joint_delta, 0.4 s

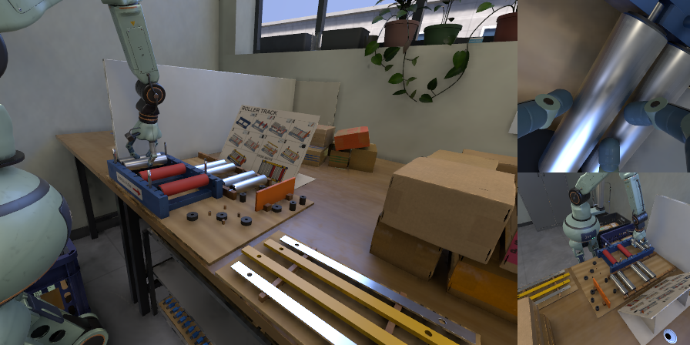R joints -29 40 111 35 21 -94, 374 296 828, -4 28 -96, 1 96 27, 42, tips 0 -37 146, 19 16 143, -19 16 142. Torso joints 292. Base. Camera 15 -581 1108, 71 62 -34, 67 -74 6

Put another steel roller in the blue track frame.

R504482506483511514501t500501500i500500500m498502501 B500500500
